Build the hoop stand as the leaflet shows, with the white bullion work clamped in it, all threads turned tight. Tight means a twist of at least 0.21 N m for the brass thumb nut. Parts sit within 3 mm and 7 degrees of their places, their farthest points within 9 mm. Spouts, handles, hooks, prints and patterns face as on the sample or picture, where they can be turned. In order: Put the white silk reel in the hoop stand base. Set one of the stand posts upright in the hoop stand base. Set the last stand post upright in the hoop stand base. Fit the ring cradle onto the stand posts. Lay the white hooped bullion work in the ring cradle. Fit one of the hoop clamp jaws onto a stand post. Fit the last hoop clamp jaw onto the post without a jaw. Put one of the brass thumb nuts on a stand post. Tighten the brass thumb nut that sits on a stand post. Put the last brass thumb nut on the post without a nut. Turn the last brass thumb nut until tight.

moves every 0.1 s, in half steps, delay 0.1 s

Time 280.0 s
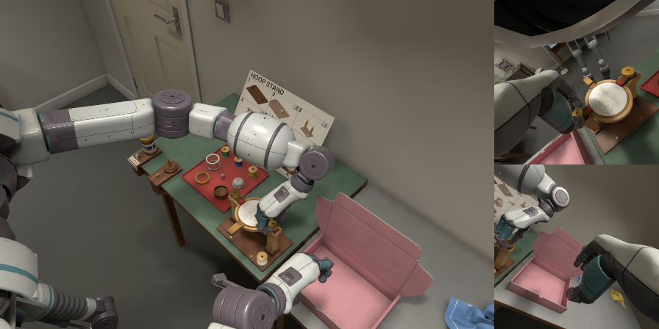C549 R531708341531594515570467564056t521520653i530596655m506596654e445676213 L515742407498600501585501553022t523465653i534423654m509422655e443683462

L500502500500482500500t500501500i500498500m500499500e495480516
L501502502500462500500t500502500i500498500m500498500
L502502503499452498500t500506500i500494500m500494500
L500506503497452500500t499505500m500493500e472510546
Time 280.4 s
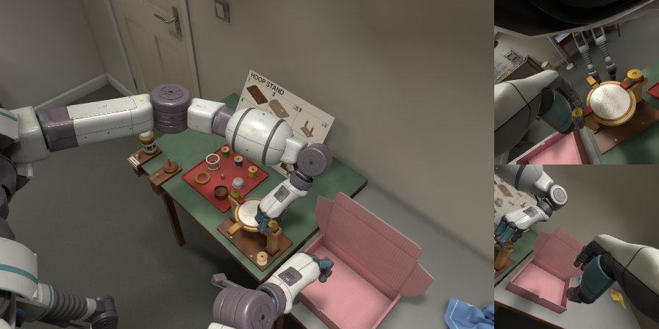C549 R531708341531594515570467564056t521520653i530596655m506596654e445676213 L516742407498600501576501566026t522467654i534420654m509419655e441680465

L501502502497468500500t499502499i500495500m500496499
Lt499500500
L500498497500498500500
Lt500499500i499500500
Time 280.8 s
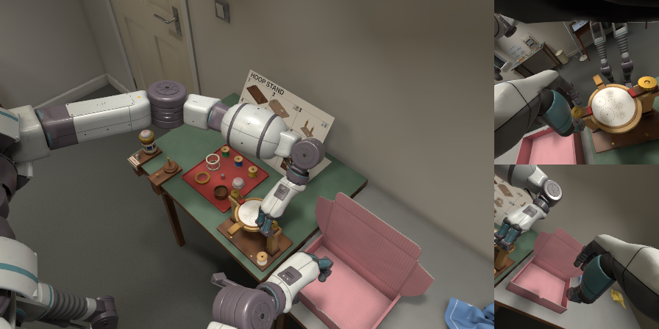C549 R531708341531594515570467564056t521520653i530596655m506596654e445676213 L516743407498600500562501578035t521470653i534415654m509414654e438681471

hold
Lt500495500i500503500m500502501
Lt500495500i500504500m500504500
Lt500495500i500504500
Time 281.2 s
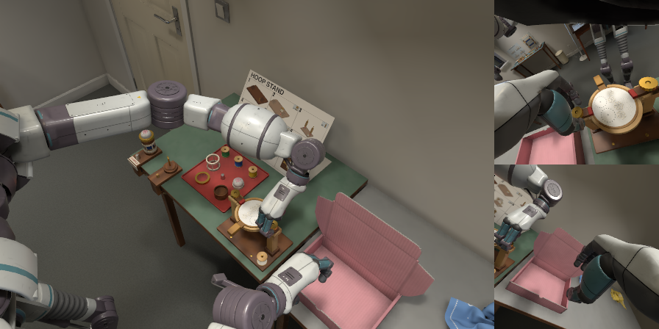C549 R531708341531594515570467564056t521520653i530596655m506596654e445676213 L516743407498600500563501578031t522467653i534416654m509415655e438681471

Lt500496500i500505500m501505500
Lt500496500i500505500m501504500
Lt500501500i500505500m500501500
Lt500499500i500501500m500501500
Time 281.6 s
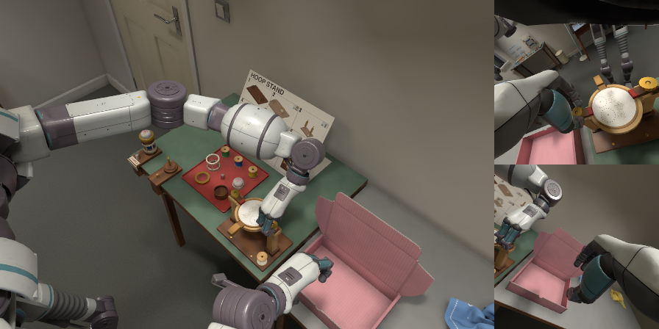C549 R531708341531594515570467564056t521520653i530596655m506596654e445676213 L516743407498600500563501578023t522464654i534421655m509419655e438681471

Lt501488497i499504499m499506498
Lt502476493i498509497m499511496
hold
Lt502478493i499511497m500511496
L500500500t502476492i499512496m500513495
Lt502473490i498514495m500514494
hold
